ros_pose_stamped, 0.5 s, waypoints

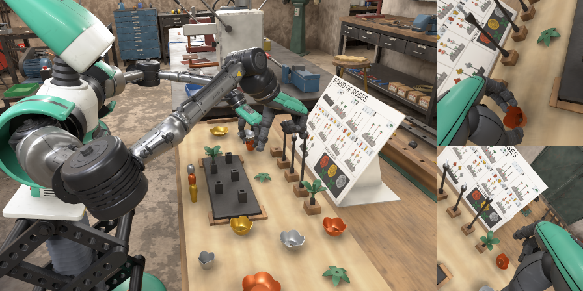R 577 -205 258, 1 0 -100, 94 35 1, 72, tips 15 -12 123, 15 106 124, 6 44 75, -10 40 66, -22 39 59. L 592 230 49, 0 0 -100, -72 70 0, 31, tips 15 -24 124, 24 -70 125, 6 -70 125, -10 -41 60, -21 -40 54. Base. Camera 360 -895 598, 9 89 -44, 99 -12 -4
right_pose: {position: {x: 0.5770, y: -0.2050, z: 0.2582}, orientation: {x: 0.571, y: 0.821, z: 0.004, w: 0.001}}
right_gripper: {position: 0.0719}
right_thumb: {thumb_x: 0.0151, thumb_y: -0.0123, thumb_z: 0.1230}
right_index: {index_x: 0.0152, index_y: 0.1056, index_z: 0.1237}
right_middle: {middle_x: 0.0063, middle_y: 0.0437, middle_z: 0.0746}
right_ring: {ring_x: -0.0098, ring_y: 0.0397, ring_z: 0.0665}
right_little: {little_x: -0.0217, little_y: 0.0388, little_z: 0.0594}
left_pose: {position: {x: 0.5923, y: 0.2301, z: 0.0494}, orientation: {x: -0.390, y: 0.921, z: -0.001, w: 0.002}}
left_gripper: {position: 0.0308}
left_thumb: {thumb_x: 0.0150, thumb_y: -0.0240, thumb_z: 0.1240}
left_index: {index_x: 0.0241, index_y: -0.0701, index_z: 0.1255}
left_middle: {middle_x: 0.0061, middle_y: -0.0695, middle_z: 0.1250}
left_ring: {ring_x: -0.0096, ring_y: -0.0410, ring_z: 0.0600}
left_little: {little_x: -0.0213, little_y: -0.0402, little_z: 0.0545}
base: {forward: 0.0000, left: 0.0000, turn_left: 0.000}

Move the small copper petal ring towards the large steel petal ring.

right_pose: {position: {x: 0.5768, y: -0.2050, z: 0.2583}, orientation: {x: 0.571, y: 0.821, z: 0.004, w: 0.001}}
right_gripper: {position: 0.0718}
right_thumb: {thumb_x: 0.0149, thumb_y: -0.0120, thumb_z: 0.1231}
right_index: {index_x: 0.0155, index_y: 0.1056, index_z: 0.1242}
right_middle: {middle_x: 0.0063, middle_y: 0.0432, middle_z: 0.0739}
right_ring: {ring_x: -0.0099, ring_y: 0.0397, ring_z: 0.0664}
right_little: {little_x: -0.0215, little_y: 0.0388, little_z: 0.0593}
left_pose: {position: {x: 0.5924, y: 0.2305, z: 0.0425}, orientation: {x: -0.390, y: 0.921, z: -0.001, w: 0.002}}
left_gripper: {position: 0.0159}
left_thumb: {thumb_x: 0.0151, thumb_y: -0.0288, thumb_z: 0.1231}
left_index: {index_x: 0.0231, index_y: -0.0661, index_z: 0.1245}
left_middle: {middle_x: 0.0060, middle_y: -0.0677, middle_z: 0.1245}
left_ring: {ring_x: -0.0106, ring_y: -0.0420, ring_z: 0.0590}
left_little: {little_x: -0.0213, little_y: -0.0402, little_z: 0.0535}
base: {forward: -0.0001, left: 0.0000, turn_left: 0.000}
